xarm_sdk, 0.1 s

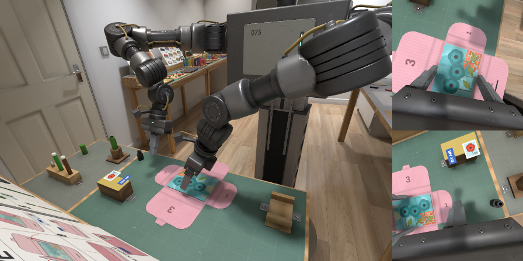R 471 -294 881, 42 3 -91, 8 -100 0, 0. L 464 -126 836, 7 -42 -91, -99 -15 0, 93. Camera 839 213 1265, -69 -56 -46, -59 80 -8
right.set_servo_cartesian([471.4, -294.3, 880.6, 180.0, -25.0, 4.7])
right.set_gripper_position(0)
left.set_servo_cartesian([464.0, -126.3, 835.7, 180.0, -25.1, -81.1])
left.set_gripper_position(720)

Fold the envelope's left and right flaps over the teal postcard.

right.set_servo_cartesian([471.1, -294.4, 880.6, 179.9, -25.0, 4.6])
right.set_gripper_position(2)
left.set_servo_cartesian([464.9, -124.5, 849.1, 180.0, -25.0, -71.3])
left.set_gripper_position(467)
